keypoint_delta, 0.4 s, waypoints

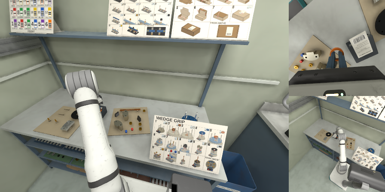R -361 606 659, 0 100 0, -78 0 63, 9. Base. Head -77 36. Camera 780, 0 59 81, 100 0 0

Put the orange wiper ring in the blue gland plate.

R623498498500500491502501506 B500500500
